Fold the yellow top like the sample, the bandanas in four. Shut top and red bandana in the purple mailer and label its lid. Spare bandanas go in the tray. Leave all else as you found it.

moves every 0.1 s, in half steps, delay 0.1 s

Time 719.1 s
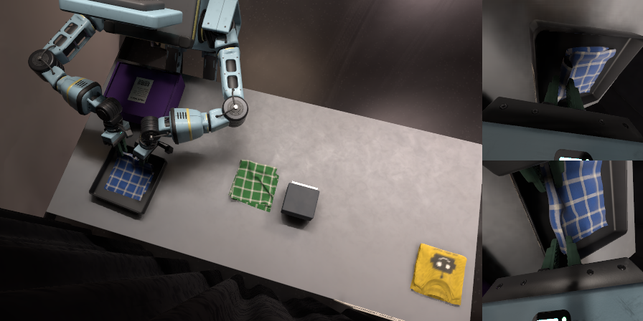C573 R366826358496588452462454419015e306774429 L390826348462587468462454420015e484787384

R510466520508498498508 L512466520507498496508
R509460516509496495500 L512462522509496495500
R510456514513494494512 L512456520513496494512e497468497
R509450510515494494500 L510448516515494494500e491462496
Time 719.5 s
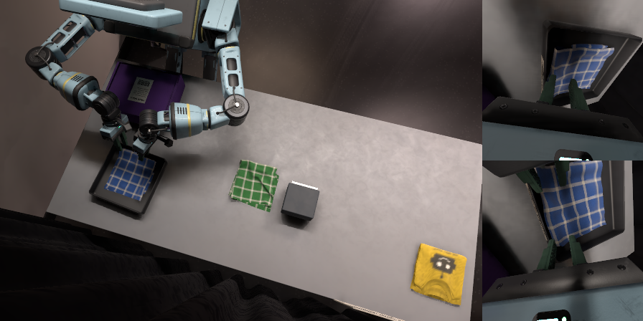C573 R368819363498590457463460416026e305770430 L392819352465589472463459416026e485783384

R508444506517492493512 L510442514517492493512e487462497
R507440504517492493500 L509440512517490493500
R506442500517492495506 L509444510519492493506
R506450498515492496500 L508450506517492493500
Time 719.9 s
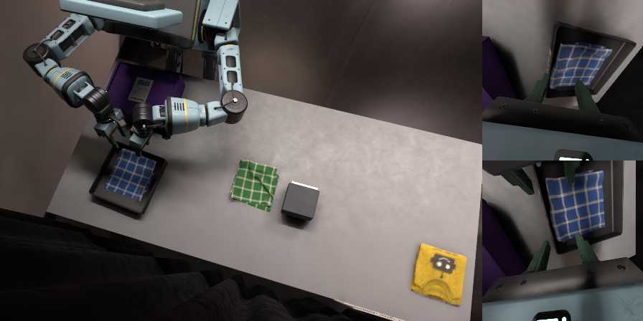C573 R370807364505595468466472410050e307765429 L394807355471594481467471410050e482775383

R505458497513492494500 L507458502513494494500
R501470498510494497500 L505470503510496497500
R499482498506496498500 L501480502506496498500
R501490498 L500492500
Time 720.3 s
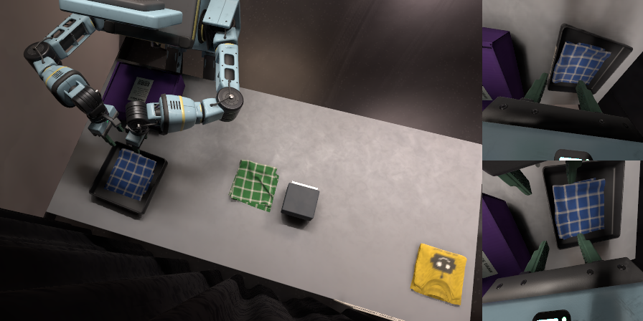C573 R371797364510597478471482406056e311761428 L396798356475596489470482406056e479770383

R500496500
hold
hold
hold
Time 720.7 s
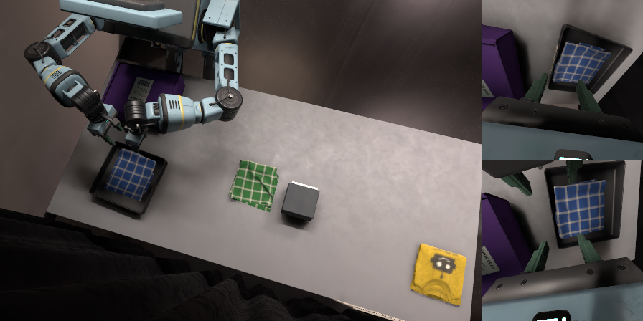C573 R371796364510597479471483406056e311760427 L396796356475596490471483406056e478770383

B500501500
B500504500
B499507500
B499510500
B498512500
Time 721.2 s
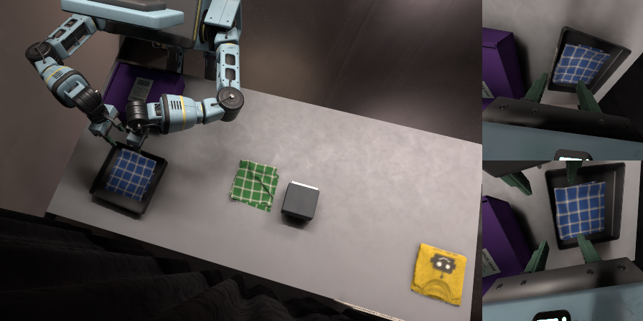C573 R373796364510597479471483406056e313760427 L398797356475596490471483406056e480770383

B498515500
B498518500
B498520499
B497522499
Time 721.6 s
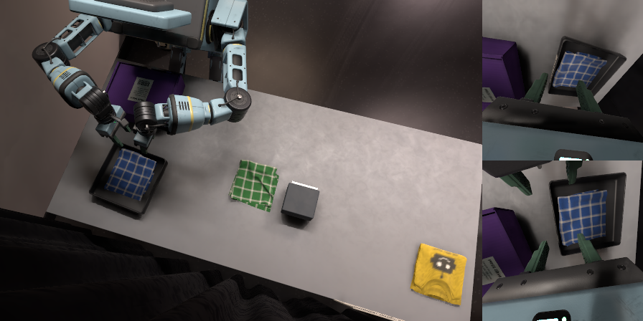C573 R380796363510597479471483406056e319760426 L405797355475596490471483406056e486770382

B497525500
B497527500
B497529500
B496531500
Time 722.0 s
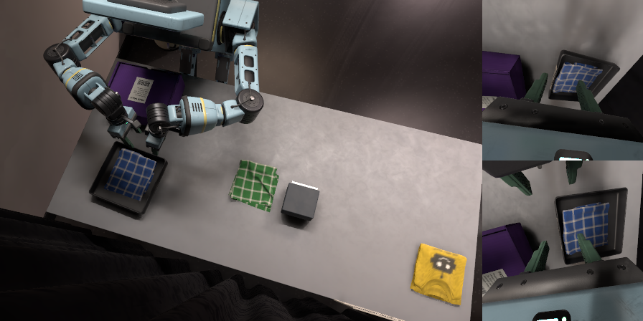C573 R391796361510597479471483406056e330760425 L415797353475596490471483406056e496770381

B496532500
B496534499
B496536499
B496537500
